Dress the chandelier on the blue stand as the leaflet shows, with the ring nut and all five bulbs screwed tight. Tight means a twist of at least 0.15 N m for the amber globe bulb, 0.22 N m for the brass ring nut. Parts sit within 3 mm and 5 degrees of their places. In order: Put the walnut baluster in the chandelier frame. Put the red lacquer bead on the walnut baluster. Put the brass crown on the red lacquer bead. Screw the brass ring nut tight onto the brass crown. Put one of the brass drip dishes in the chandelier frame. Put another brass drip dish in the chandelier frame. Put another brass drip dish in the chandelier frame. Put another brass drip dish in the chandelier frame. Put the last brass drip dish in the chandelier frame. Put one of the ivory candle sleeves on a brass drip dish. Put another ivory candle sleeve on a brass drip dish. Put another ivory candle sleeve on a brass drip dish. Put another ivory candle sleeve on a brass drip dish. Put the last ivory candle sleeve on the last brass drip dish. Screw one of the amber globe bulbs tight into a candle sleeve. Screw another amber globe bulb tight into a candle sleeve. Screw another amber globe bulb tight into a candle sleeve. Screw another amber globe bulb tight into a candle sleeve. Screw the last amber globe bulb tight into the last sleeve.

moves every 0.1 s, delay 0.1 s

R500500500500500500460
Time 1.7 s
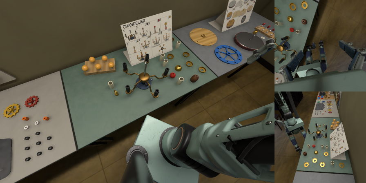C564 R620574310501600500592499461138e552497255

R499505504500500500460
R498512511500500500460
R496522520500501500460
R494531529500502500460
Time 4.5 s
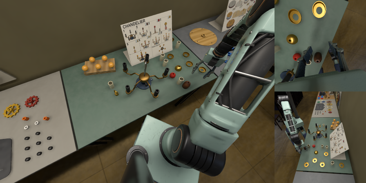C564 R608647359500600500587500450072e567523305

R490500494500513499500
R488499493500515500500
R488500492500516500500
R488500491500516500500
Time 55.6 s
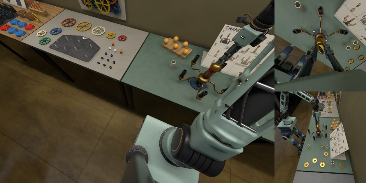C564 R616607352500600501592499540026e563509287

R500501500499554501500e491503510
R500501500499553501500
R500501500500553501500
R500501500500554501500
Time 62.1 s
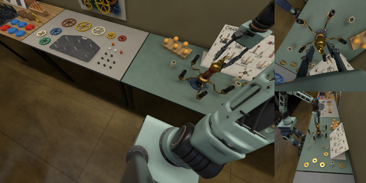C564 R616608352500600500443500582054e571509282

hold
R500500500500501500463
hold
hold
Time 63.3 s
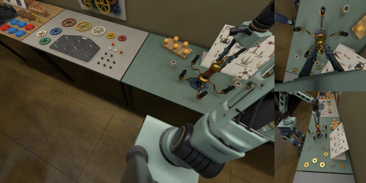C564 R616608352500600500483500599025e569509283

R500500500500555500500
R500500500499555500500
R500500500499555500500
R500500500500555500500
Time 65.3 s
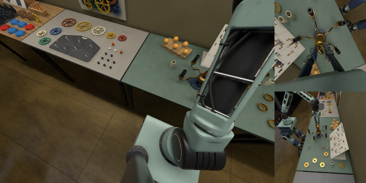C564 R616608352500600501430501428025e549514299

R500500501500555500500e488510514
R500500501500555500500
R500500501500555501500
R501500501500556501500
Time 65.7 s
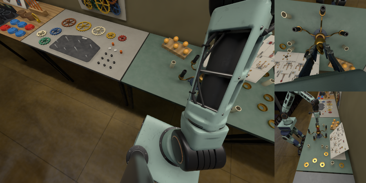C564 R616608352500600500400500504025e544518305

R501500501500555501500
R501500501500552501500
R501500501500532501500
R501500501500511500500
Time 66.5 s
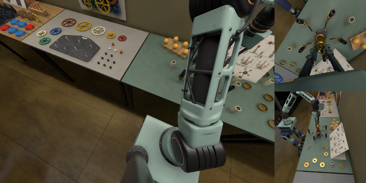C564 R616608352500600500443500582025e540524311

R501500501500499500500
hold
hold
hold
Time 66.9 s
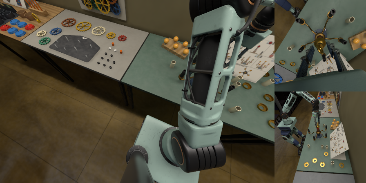C564 R616608352500600500443500582054e540524311

R500500500500496500500e499501501
R500500500500477500500e503496496
R500500500500456500500
R500499499500447500500
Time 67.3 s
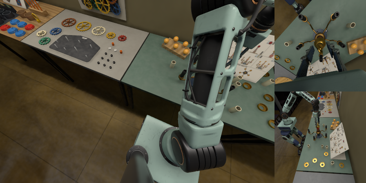C564 R616608352500600500425500566054e540523310

R500499499500445500500
R500500500500445500500
R500500500501445500500e509491489
R500500500501444500500
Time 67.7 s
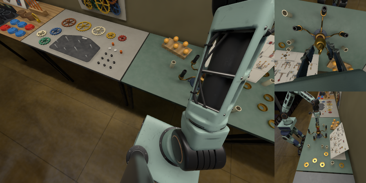C564 R616608352500600500401500489054e545518304

R499500500500444500500
R500500500500445500500
R500500500500445500500
R500500500501444500500
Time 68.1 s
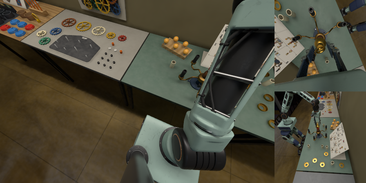C564 R616608352500600500433500425054e550514300

R500500500501444500500
R500500500500444500500
R499500500500446500500
R500500500500445500500
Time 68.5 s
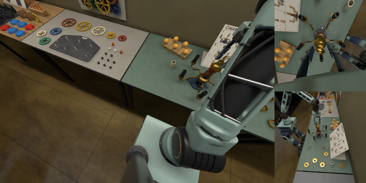C564 R616608352500600500522500402054e555512295

R500500500500444500500e507497494
R500500500501445500500
R499500500501445500500
R500500499500445500500
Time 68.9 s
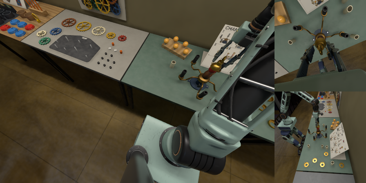C564 R616608352500600501587500451054e558510291

R500500500500445500500
R500500501500444500500
R500499500500446500500
R500500500500445500500
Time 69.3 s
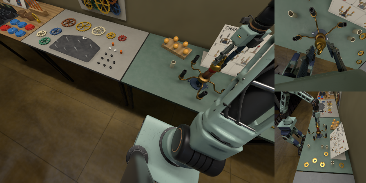C564 R616608352500600500595500532054e562509288

R500500500500445500500
R500500500501445500500e505500495
R500500500501445500500
R500500499500445500500
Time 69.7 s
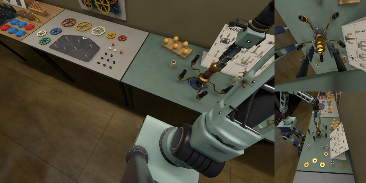C564 R616608352500600500540500592054e566509286

R500500500500444500500
R500500500500444500500
R500500500501449500500
R500500500501468500500
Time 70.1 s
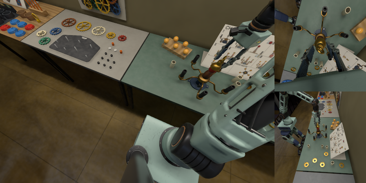C564 R616608352500600500459500591054e569509283

hold
hold
hold
R500500500500500500463
hold
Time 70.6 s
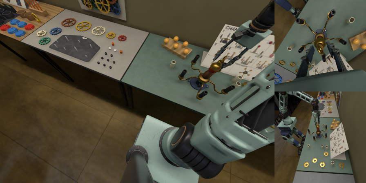C564 R616608352500600501443500582054e570508282

hold
hold
hold
hold
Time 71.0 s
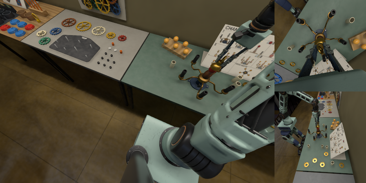C564 R616608352500600501443500582026e570508282

hold
hold
R500500500500513500500
R500500500499535500500
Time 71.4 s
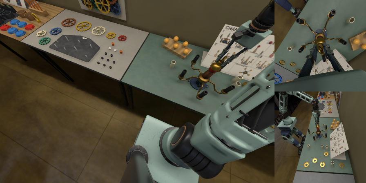C564 R616608352500600501443500582026e570508282

R500500500499550500500
R500500500500554500500
R500500500499555500500
R500500500499556501500e491501509
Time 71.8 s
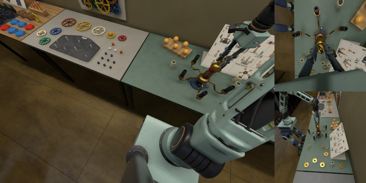C564 R616608352500600501504499600026e568508284

R500500500499556501500
R500500500499556500500
R500500500499555500500
R500500500499556501500
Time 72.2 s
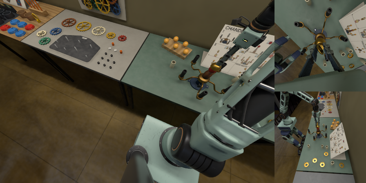C564 R616608352500600501570499571026e564509287

R500500500499556501500
R500500500499555501500
R500500500499555501500
R500500500499555501500
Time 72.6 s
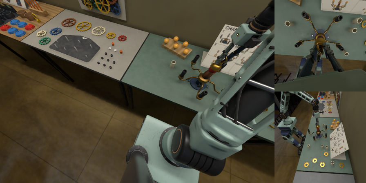C564 R616608352501600501600499495026e561509289

R500500500500555501500e490504510
R500500500500555501500
R500500500500555501500
R500500500500555501500
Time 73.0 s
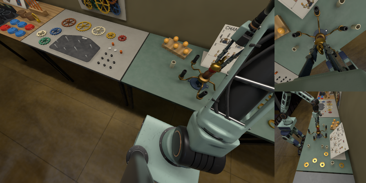C564 R616608352500600500555500416026e556511293

R500500500500556501500
R500500500500555500500
R500500500500556500500
R500500501500555500500e489508513
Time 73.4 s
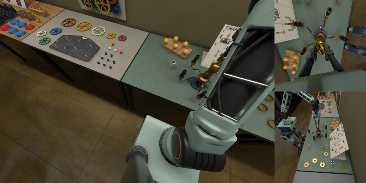C564 R616608352500600500475501403025e552512296

R500500501499555501500
R500500501499556501500
R500500501499556500500
R500500501499556500500
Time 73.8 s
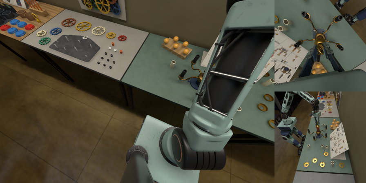C564 R616608352500600501411500454026e548515301

R500500501499556500500
R501500501500555501500e489513516
R501500501500554501500
R501500501499555501500
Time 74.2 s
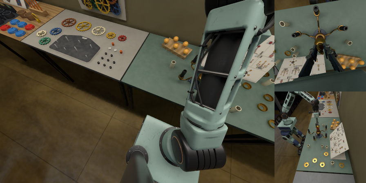C564 R616608352500600501407500536026e543520307

R501500501499543500500
R501500501500521500500
hold
hold
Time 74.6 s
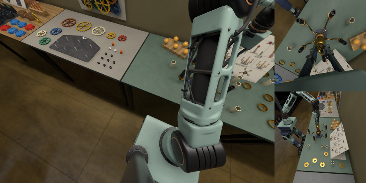C564 R616609352500600500443500582026e540524311

R501500501500499500528
hold
hold
hold
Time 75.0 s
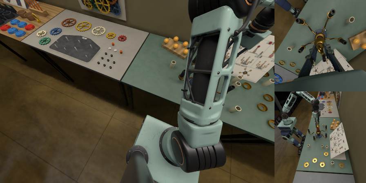C564 R616609352500600500443500582034e540525311

hold
hold
R500500500500496500500
R500500500500477500500
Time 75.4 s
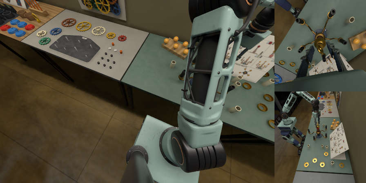C564 R616609352500600500443500582054e540525311

R500500500500456500500
R500500500500446500500
R500499499501445500500
R500499500501445500500e508489487
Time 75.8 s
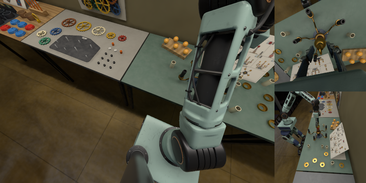C564 R616609352500600500408500540054e543521307

R500500500501445500500
R500501500500445499500
R500500499500444499500
R499499500500445500500
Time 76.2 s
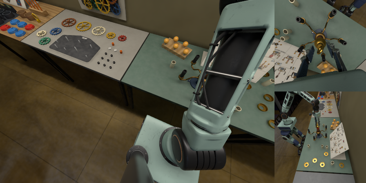C564 R616609352500600500409500458054e547516302

R500500500500445500500
R500500500501445500500
R499500500500445501500
R500500500500445500500e509497493
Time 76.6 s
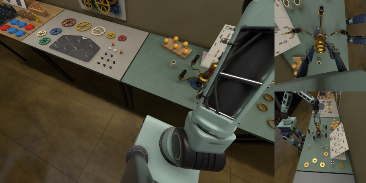C564 R616609352501600500460500408054e552512297

R500500501501444500500
R500500500501445500500
R500500499500444500500
R500500500500445500500
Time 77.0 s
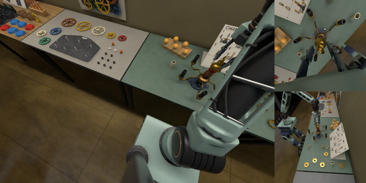C564 R616608352500600501551500414054e557511293

R500499500500445500500
R500500500500445500500
R500500500500445500500
R500500500501445500500e506499495
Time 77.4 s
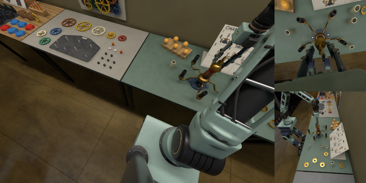C564 R616608352500600500598500480054e561510290

R500500500501445500500
R500500500500444500500
R500500500500445500500
R500500500500445500500
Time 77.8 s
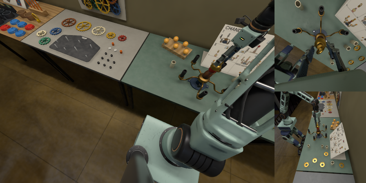C564 R616608352500600500580500559054e564509287

R500500500500444500500
R500500500501445500500
R500500500501445500500
R500500500500444500500
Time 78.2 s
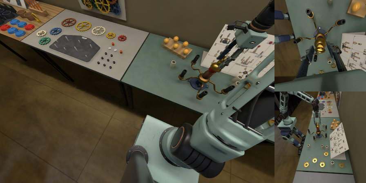C564 R616608352500600500510500599054e568509284

R500500500500448500500
R500500500500467500500
hold
hold
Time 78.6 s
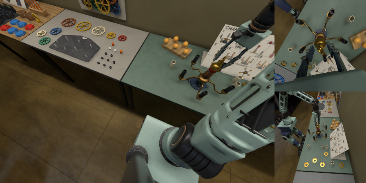C564 R616608352500600500444500583054e571509282

hold
R500500500500500500463
hold
hold
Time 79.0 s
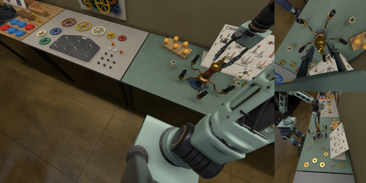C564 R616608352500600500443500582053e571509282

hold
hold
hold
R499500500500504500500
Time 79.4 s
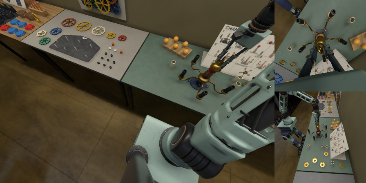C564 R616608352500600500443500582026e571509282

R499501500500523500500
R500501500500544500500
R500501500500554500500e490500507
R500501500500556500500
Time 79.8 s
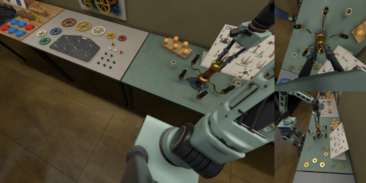C564 R616608352500600500473500596026e570509283

R500501500500556500500
R500501500500555500500
R500501500500555500500
R500501500500556500500
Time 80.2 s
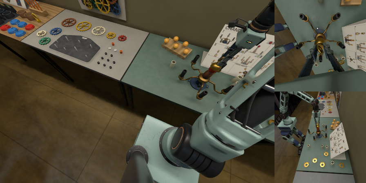C564 R616608352500600500554500584026e566509286

R500501500500555500500
R500501500500555500500
R500501500500556501500e490502510
R500501500499555501500
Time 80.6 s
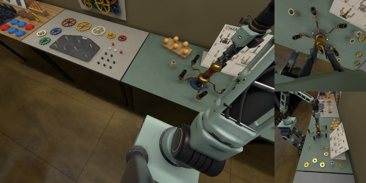C564 R616608352500600501599499516026e562509288

R500501500499555501500
R500501500499556501500
R500501500500555501500
R500500500500555500500
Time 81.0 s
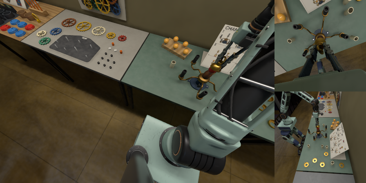C564 R616608352500600500578500437026e558510292

R500500500500556501500
R500500500500556501500
R500500500500555500500
R500500500499556500500e489507512
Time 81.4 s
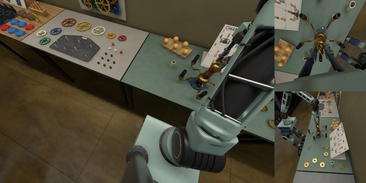C564 R616609352500600500506500400026e554512295

R500500500499556500500
R500500500499555500500
R500500500499555501500
R500500500499556501500
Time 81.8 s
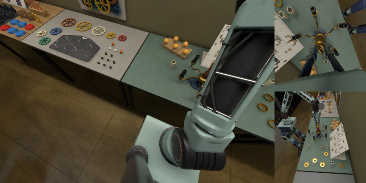C564 R616608352500600501430501429026e549514299

R500500500499556501500e488512515
R500500501499556501500
R500500501499556501500
R501500501499555500500
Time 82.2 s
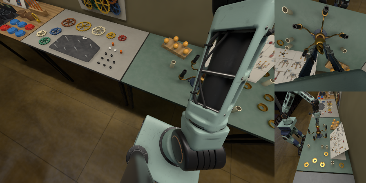C564 R616608352500600501400500505026e544518305

R501500501499556500500
R501500501500551501500
R501500501500531500500
R501500501500511500500
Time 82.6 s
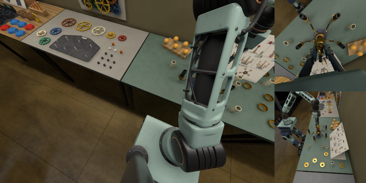C564 R616608352500600500435500576026e540523310

hold
hold
R501500501500501500528
hold
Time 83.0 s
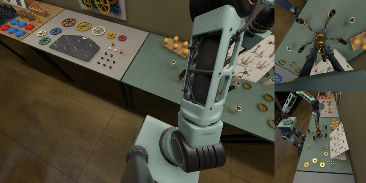C564 R616609352500600500442500582025e540524311

hold
hold
hold
hold
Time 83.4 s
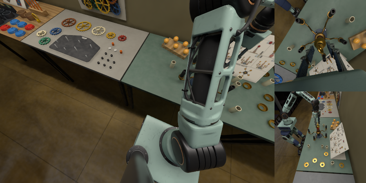C564 R616608352500600500443500582054e540524311

R500500500500488500500
R499500500500467500500e504493494
R500500499500453500500
R500500499500448500500
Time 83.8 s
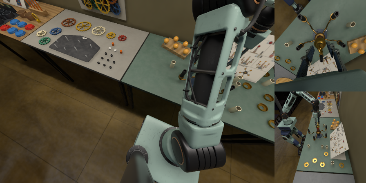C564 R616609352500600500432500574054e541523309

R500500500500460500500
R499500500500480500500
R500500500
hold
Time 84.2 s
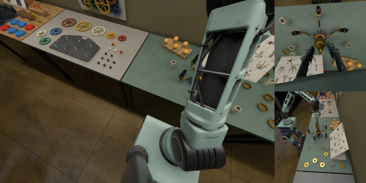C564 R616609352500600500401500517054e544519306

hold
R500500500500501500463
hold
hold
